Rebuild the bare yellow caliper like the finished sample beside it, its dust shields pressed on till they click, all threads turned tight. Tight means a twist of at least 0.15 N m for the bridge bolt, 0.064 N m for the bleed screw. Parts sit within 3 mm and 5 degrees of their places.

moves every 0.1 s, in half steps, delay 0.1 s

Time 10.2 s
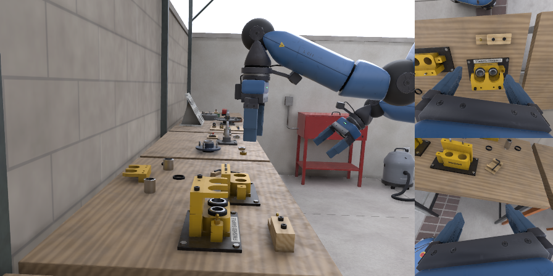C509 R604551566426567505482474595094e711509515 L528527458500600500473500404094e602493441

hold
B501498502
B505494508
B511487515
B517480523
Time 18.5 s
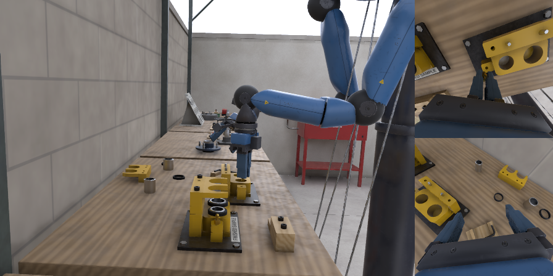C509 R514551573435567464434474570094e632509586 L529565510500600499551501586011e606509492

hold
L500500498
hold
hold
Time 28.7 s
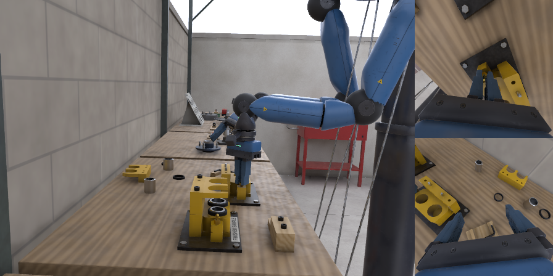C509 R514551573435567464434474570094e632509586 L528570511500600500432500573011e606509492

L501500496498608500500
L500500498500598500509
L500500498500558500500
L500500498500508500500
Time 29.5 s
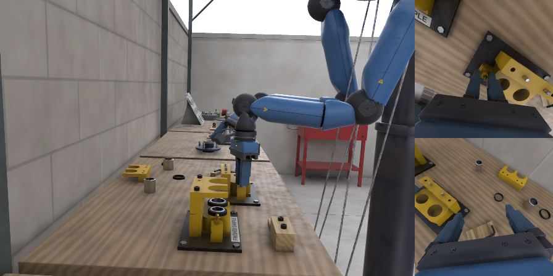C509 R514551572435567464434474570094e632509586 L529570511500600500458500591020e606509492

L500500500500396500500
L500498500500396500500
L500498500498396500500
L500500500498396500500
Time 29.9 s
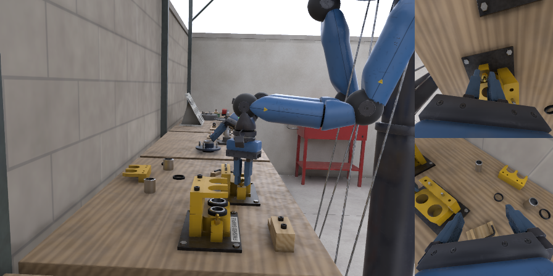C509 R514551573435567464434474570094e632509586 L529570511500600500406500534020e606509492

L500500500500398500500
L500500500500396502500
L500500500500396502500
L502500500500396500500
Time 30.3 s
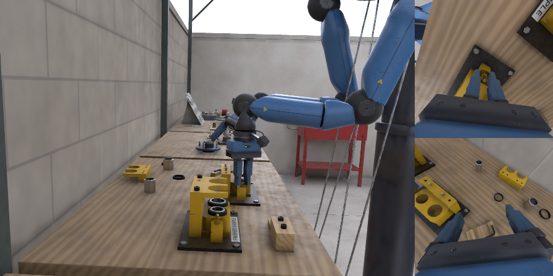C509 R514551573435567464434474570094e632509586 L528570511500600499410500457020e606509492

L500498500500396500500
L500498500500396500500
L500500500500396500500
L500500500500396500500
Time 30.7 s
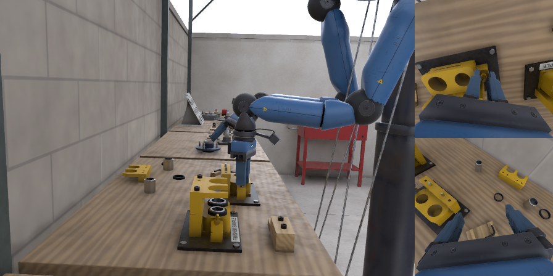C509 R514551573435567464434474570094e632509586 L529570511500600499468499405020e606509492

L500500500500398502500
L500498500500398502500
L500498500500396500500
L500500500500396500500
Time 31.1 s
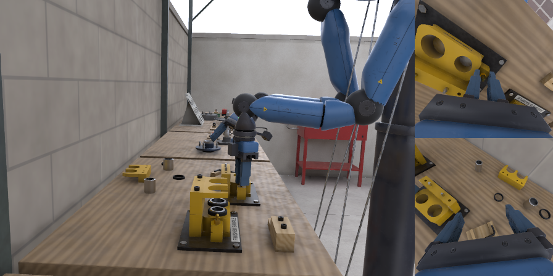C509 R514551573435567464434474570094e632509586 L528570511500600499545499410020e606509492

L500500500500396500500
L500500500500396500500
L500500500500396502500
L502500500500396502500
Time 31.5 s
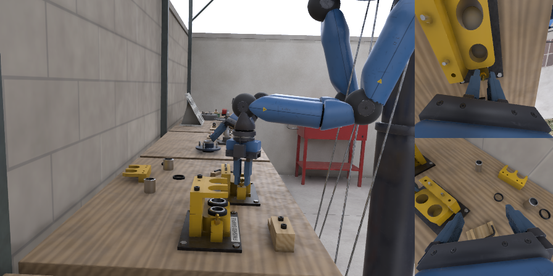C509 R514551573435567464434474570094e632509586 L528570511501600499595499469020e606509492

L502498500500396500500
L500498500500404500488
L500500500500436502500
L500500500500472500500
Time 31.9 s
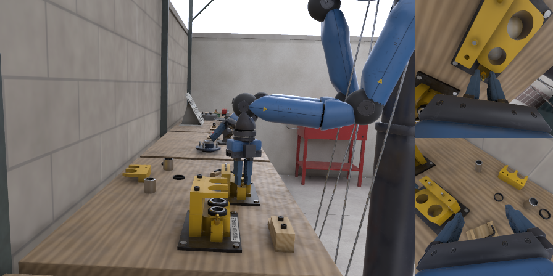C509 R514551573435567464434474570094e632509586 L528570511500600499591500541020e606509492

L500500500500492500500
hold
L502500500500500500500
hold
hold
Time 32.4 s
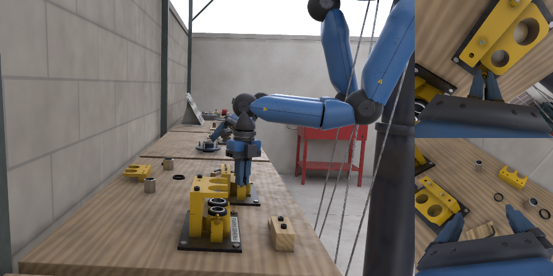C509 R514551573435567464434474570094e632509586 L528570511500600499588500547011e606509492

hold
L502500500500546500500
L502500500500590500500
L502500500500604498500
L502500500500606498500
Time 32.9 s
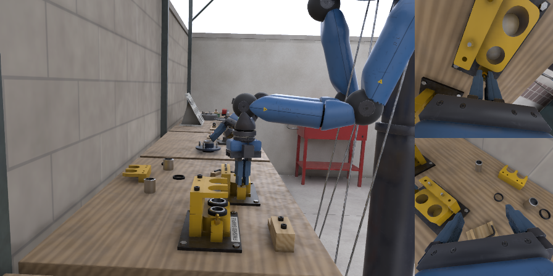C509 R514551573435567464434474570094e632509586 L528570511500600499599500516011e606509492

L504500501500606498500
L504500501500606500500
L504500501500606498500
L504500501500608498500
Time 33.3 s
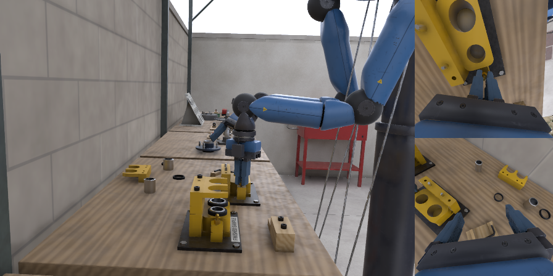C509 R514551573435567464434474570094e632509586 L528570511499600499580500440011e606509492

L504500499500608498500
L504500499500606498500
L504500499499606498500
L504500499499608498500
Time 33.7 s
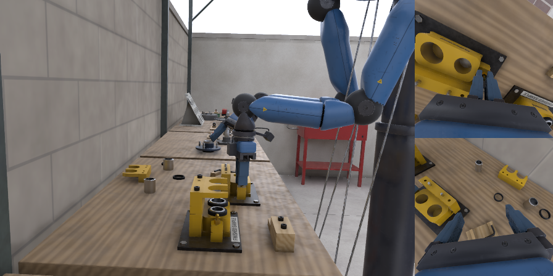C509 R514551573435567464434474570094e632509586 L528570511500600500512500401011e606509492

L504500499500608498500
L504500499500606498500
L505500497500606500500
L505500497500606500500
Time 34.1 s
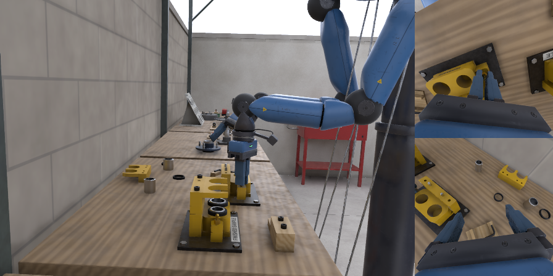C509 R514551573435567464434474570094e632509586 L528570511500600500437500423011e606509492

L505500497499606498500
L505500497499606498500
L503500497498606500500
L503500497500606500500
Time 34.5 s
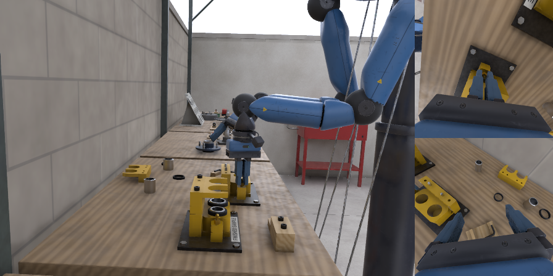C509 R514551573435567464434474570094e632509586 L528570511500600500400500492011e606509492

L503500497500608498500
L503500497498608500500
L503500497498606500500
L501500496498606500500
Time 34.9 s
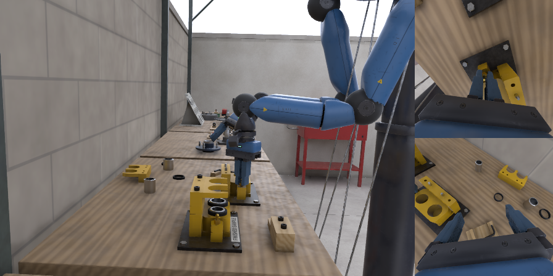C509 R514551573435567464434474570094e632509586 L528570511500600500426500567011e606509492

L501500496500606498500
L500500498500598500509
L500500498500558500500
L500500498498508500500
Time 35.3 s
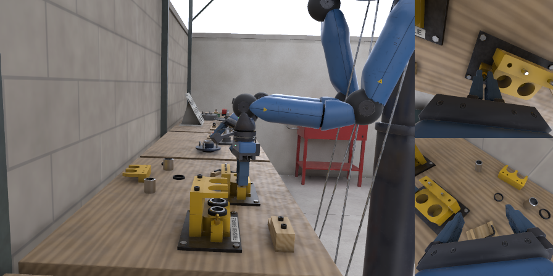C509 R514551573435567464434474570094e632509586 L528570511500600500494500600011e606509492

L500500498498454500500
L500500500500414500500
L500498500500398500500
L500498500500396500500
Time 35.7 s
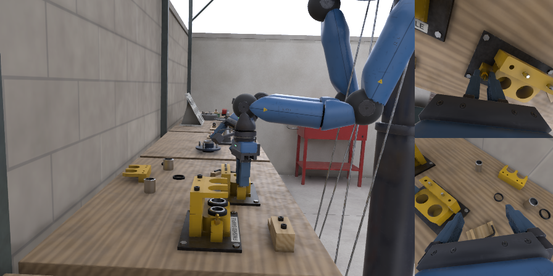C509 R514551572435567464434474570094e632509586 L529571511500600500468501595020e606509492

L500500500500396502500
L500500500500396502500
L500498500500396500500
L500498500500396500500
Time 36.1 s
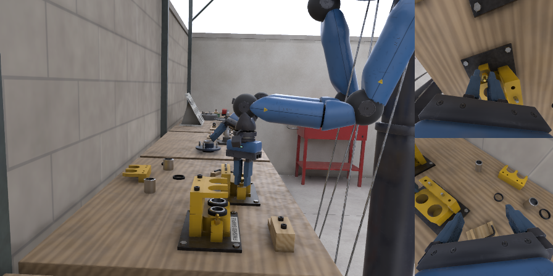C509 R514551573435567464434474570094e632509586 L529571511500600500410500543020e606509492

L500500500500396500500
L500500500500396500500
L500500500500396500500
L500500500500396500500
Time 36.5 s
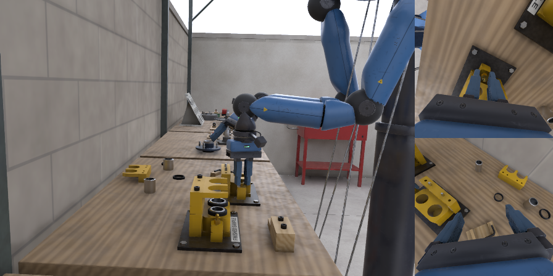C509 R514551573435567464434474570094e632509586 L528570511500600500406500466020e606509492

L500500500500396500500
L500498500500398500500
L500498500500396500500
L500500500500396500500
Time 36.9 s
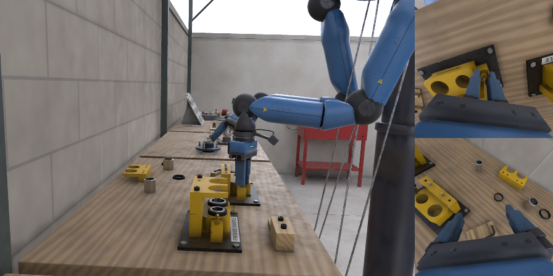C509 R514551573435567464434474570094e632509586 L528570511500600500458500409020e606509492

L502500500500396500500
L500498500500396500500
L500500500500396502500
L500500500500396502500
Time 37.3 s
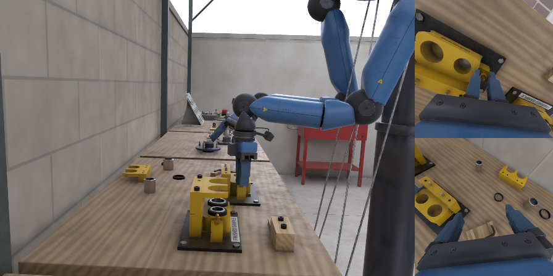C509 R514551573435567464434474570094e632509586 L528570511500600500535500406020e606509492

L502500500500396500500
L500498500500398500500
L500498500500398500500
L500500500500396500500
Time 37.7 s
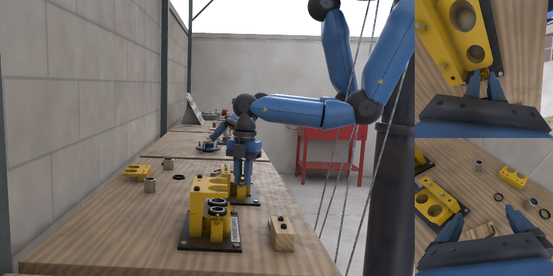C509 R514551573435567464434474570094e632509586 L528570511500600499591500459020e606509492

L500500500500396500500
L500500500500402500488
L500498500500436500500
L500498500500472502500
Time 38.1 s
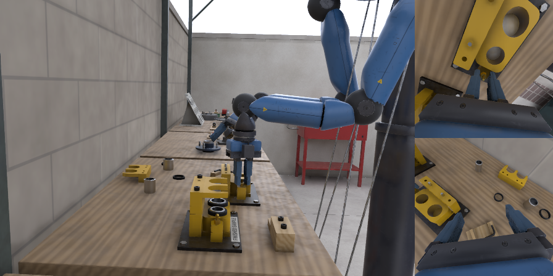C509 R514551573435567464434474570094e632509586 L528570511501600500594500535020e606509492

L500500500500492502500
L502500500500498500500
L502500500
hold
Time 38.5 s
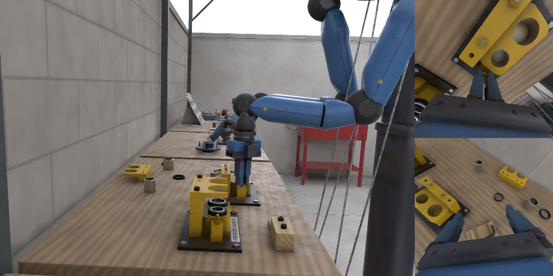C509 R514551573435567464434474570094e632509586 L528570511500600500588501547011e606509492

hold
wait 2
L502500500500546498500
L502500500500590498500
L502500500500604500500
